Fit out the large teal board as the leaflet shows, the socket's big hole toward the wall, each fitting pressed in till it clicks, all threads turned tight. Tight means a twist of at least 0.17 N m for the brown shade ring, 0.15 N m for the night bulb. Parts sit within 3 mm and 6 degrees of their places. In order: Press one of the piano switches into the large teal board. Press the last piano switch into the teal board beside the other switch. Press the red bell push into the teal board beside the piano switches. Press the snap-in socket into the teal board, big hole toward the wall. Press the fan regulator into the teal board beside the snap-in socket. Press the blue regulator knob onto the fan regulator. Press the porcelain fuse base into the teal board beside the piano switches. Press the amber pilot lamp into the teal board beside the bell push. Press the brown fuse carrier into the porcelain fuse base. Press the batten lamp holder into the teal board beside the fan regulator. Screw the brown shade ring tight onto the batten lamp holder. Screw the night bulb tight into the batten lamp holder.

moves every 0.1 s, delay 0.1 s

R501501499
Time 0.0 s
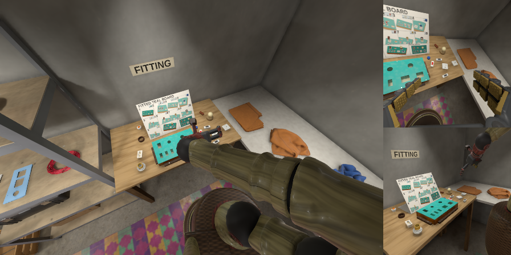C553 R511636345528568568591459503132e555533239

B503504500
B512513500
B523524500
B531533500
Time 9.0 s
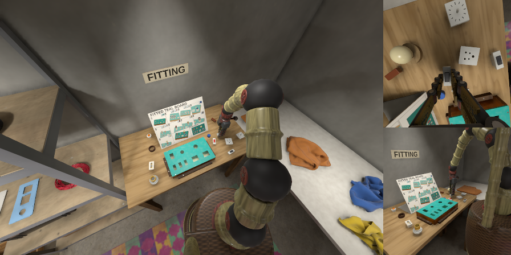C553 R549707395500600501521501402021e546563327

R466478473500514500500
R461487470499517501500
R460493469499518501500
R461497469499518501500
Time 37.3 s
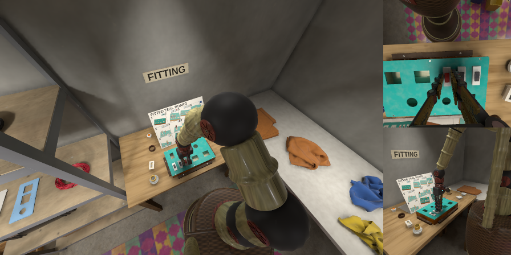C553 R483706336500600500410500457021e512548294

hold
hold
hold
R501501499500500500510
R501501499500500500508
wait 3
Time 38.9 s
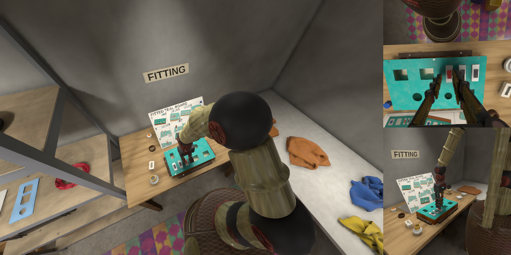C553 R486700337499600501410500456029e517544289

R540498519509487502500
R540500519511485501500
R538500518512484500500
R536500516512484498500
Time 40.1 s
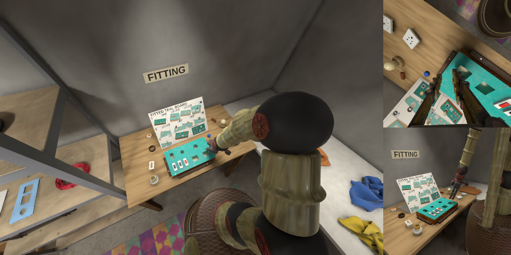C553 R528698359494591541454535418029e537542287

R534500515509488488500
R534501516509488487500
R535501516508488486500
R537501516506489486500
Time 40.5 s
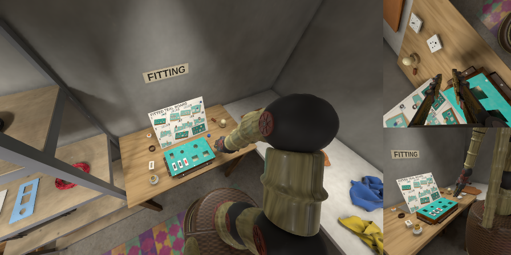C553 R542698366500585553477552418029e541545289

R539502517503489485500
R541502519500490485500
R537503517499492488500
R530502514499494491500
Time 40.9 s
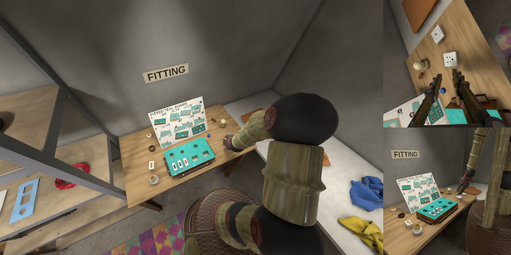C553 R558698374507581558502558418029e547548293

R518501508499496494500
hold
R501501499
hold
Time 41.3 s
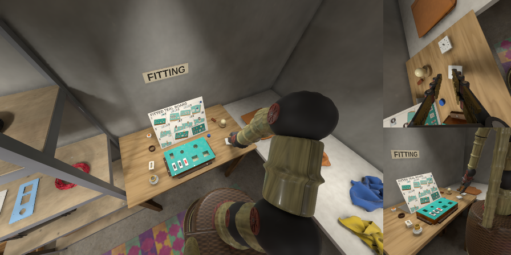C553 R566698378511581557512556418029e550549296

R500501499500501500540
R500505502495500501540
R501510506489500502540
R502512508486500503540
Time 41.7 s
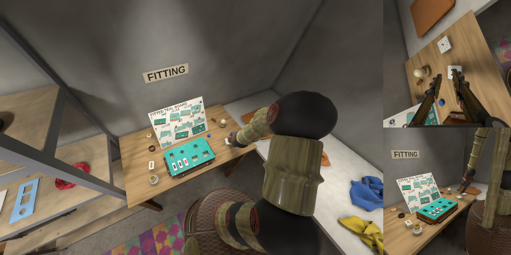C553 R566699379511583555512554416029e550549297

R501511507485500503540
R501510505484500503539
R501510504484500504500
R501511503485500504500
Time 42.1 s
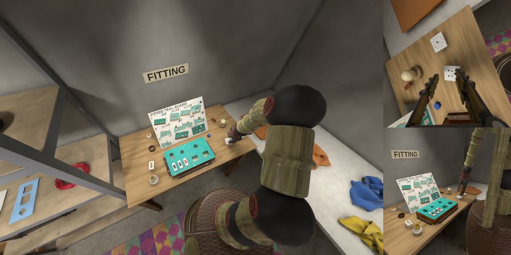C553 R567704382507594535510534406051e551551305

R500511502485499504500
R500512501484499503500
R501514500485500503500
R501516500489500502500
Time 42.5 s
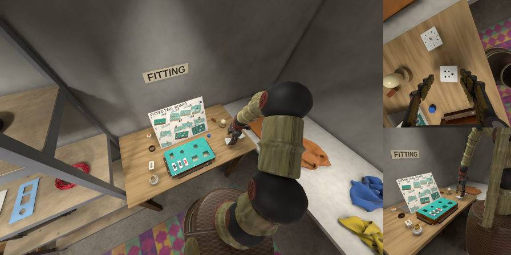C553 R567708383502599511509511401073e554557316

R500517499494500501500
R499511499
hold
R500500499
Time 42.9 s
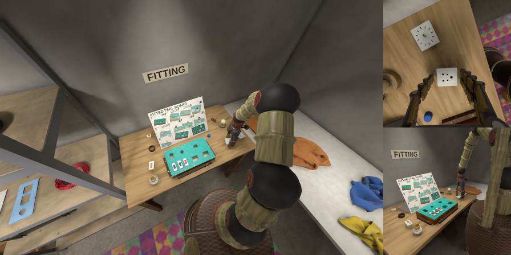C553 R567715383500600500509500400073e555563323

hold
R500501500500500500467
hold
hold
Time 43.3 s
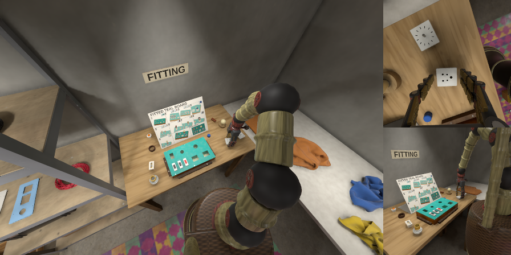C553 R567715383501600500509500400073e555563323

hold
hold
hold
R500500499
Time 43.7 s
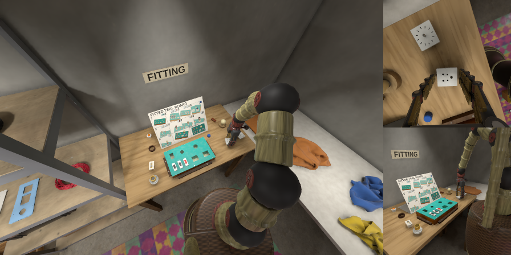C553 R567715383501600500509500400063e555563323

hold
hold
hold
hold
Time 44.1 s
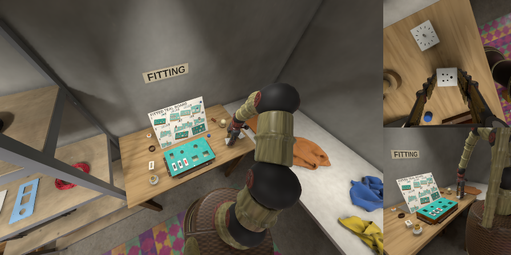C553 R567715383501600500509500400055e555563323

hold
R500500499
R498493498500503500500
R495483496500506500500
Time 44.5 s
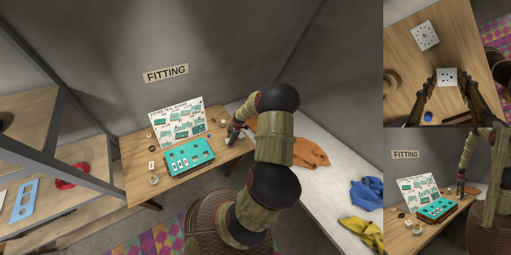C553 R567715383501600500509500400054e555563323

R489480493500511500500
R484483490500516500500
R483487490500518500500
R484489490500518501500
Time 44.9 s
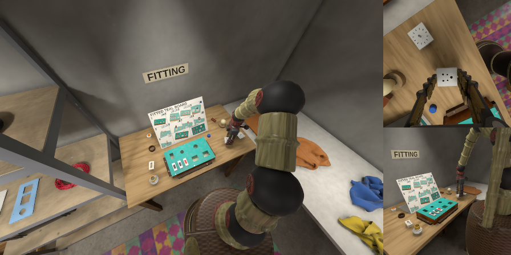C553 R563707381501600500493501400054e552557317

R484491490500519501500
R484492489499519500500
R485493490499518500500
R485494491500518500500
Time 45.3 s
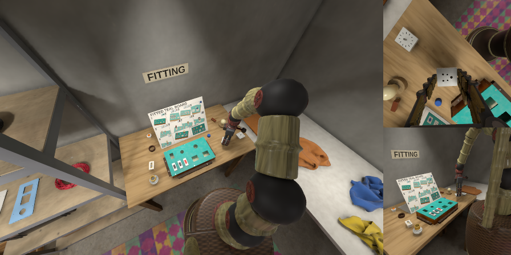C553 R556703376501600500465501406054e548553313

R486495491500519501500
R486495491500519501500
R486497491500518500500
R486497491500518500500
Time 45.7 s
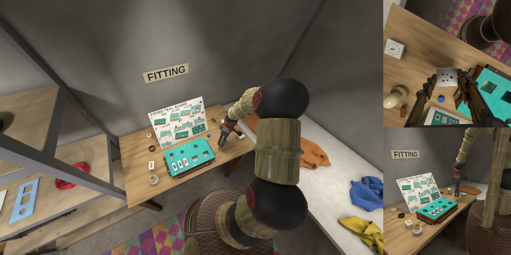C553 R550700373500600500440500420054e545550309

R486497491500518501500
R486497491500519501500
R486498492500519500500
R487499491500518500500
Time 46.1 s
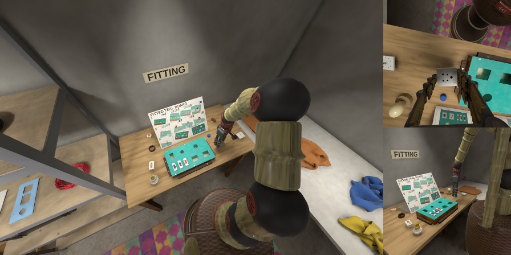C553 R543699369500600501421501439054e542548306

R487499491500518501500
R487498492500519501500
R487499491499519500500
R487500491499518500500
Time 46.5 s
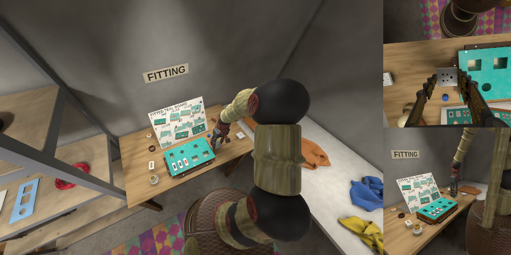C553 R538698366500600501407500464054e539547303

R487500491500518500500
R487500492500518501500
R486500491500519501500
R486501491500519500500
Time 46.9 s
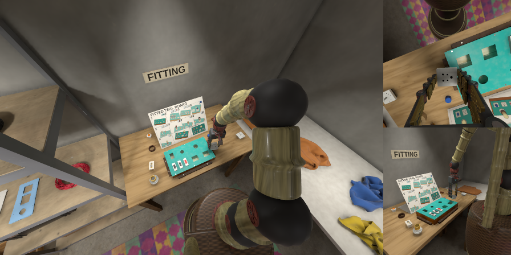C553 R532698362500600500400500491054e537546301

R487501491500518500500
R487500491500518501500
R486500491500519501500
R486500491500519500500
